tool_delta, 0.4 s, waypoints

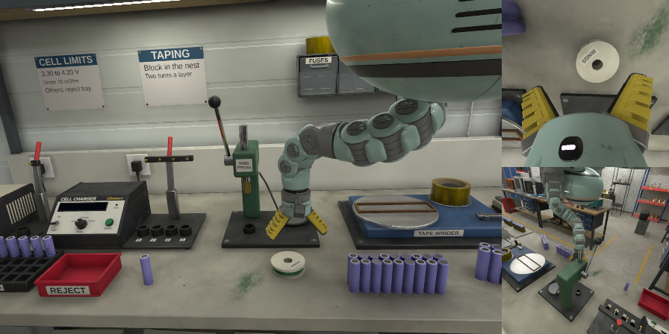R 91 403 730, 0 100 0, -99 0 -12, 87. Camera 1410, -2 29 96, 100 5 0

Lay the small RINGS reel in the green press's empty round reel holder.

R500499521
